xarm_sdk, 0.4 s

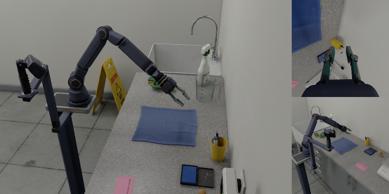R 710 -93 1108, 77 -26 -59, 64 25 73, 34. Camera 763 -1401 1947, -16 83 -53, 98 17 -2
arm.set_servo_cartesian([710.2, -93.2, 1107.6, 128.8, 20.9, 87.5])
arm.set_gripper_position(298)

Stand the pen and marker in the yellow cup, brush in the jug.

arm.set_servo_cartesian([676.3, -29.8, 1102.6, 126.9, 6.2, 78.8])
arm.set_gripper_position(321)
